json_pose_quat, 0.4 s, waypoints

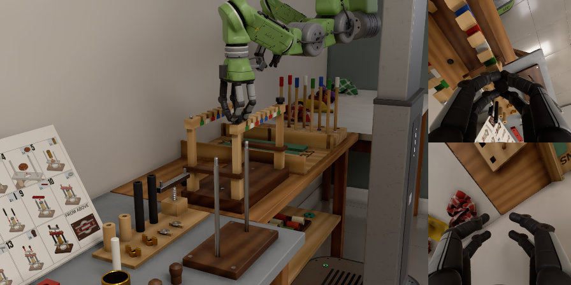R 504 -347 1037, 1 3 -100, 56 83 3, 33, tips 18 -25 147, 18 25 147, -18 24 146, -18 -25 147. L 178 595 1021, 1 -1 -100, -88 47 -1, 0, tips 19 8 145, 18 -4 144, -18 -4 145, -18 7 145. Base. Camera -408 1739 1301, 48 -84 -26, -87 -49 -2
{"right": {"position": [0.504, -0.347, 1.037], "rotation": [0.002, 0.294, 0.956, 0.018], "gripper": 0.033, "thumb": [0.018, -0.025, 0.147], "index": [0.018, 0.025, 0.147], "middle": [-0.018, 0.024, 0.146], "ring": [-0.018, -0.025, 0.147]}, "left": {"position": [0.178, 0.595, 1.021], "rotation": [0.000, 0.517, -0.856, 0.006], "gripper": 0.000, "thumb": [0.019, 0.008, 0.145], "index": [0.018, -0.004, 0.144], "middle": [-0.018, -0.004, 0.145], "ring": [-0.018, 0.007, 0.145]}, "base": [0.000, 0.000, 0.000]}

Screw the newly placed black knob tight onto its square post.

{"right": {"rotation": [0.001, 0.294, 0.956, 0.018], "thumb": [0.018, -0.025, 0.146], "middle": [-0.018, 0.023, 0.147], "ring": [-0.018, -0.024, 0.147]}, "left": {"rotation": [-0.001, 0.106, -0.994, 0.006], "thumb": [0.018, 0.005, 0.144], "index": [0.018, -0.001, 0.143], "middle": [-0.018, -0.001, 0.143], "ring": [-0.018, 0.002, 0.143]}}
